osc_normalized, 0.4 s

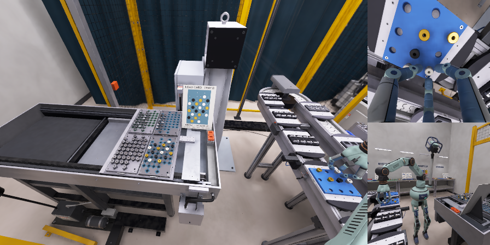R 385 -507 47, 0 0 -100, 100 -8 0, 29, tips 0 -23 146, 20 11 146, -20 11 147. Base. Camera 54 211 626, 75 1 -66, 2 -100 0

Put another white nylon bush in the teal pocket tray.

[0.000, 0.005, -0.025, 0.000, 0.000, 0.000, 0.59, 0.000, 0.000, 0.000, 0.000, 0.000, 0.000, 0.000, 0.000, 0.000, 0.000, 0.000, 0.000]
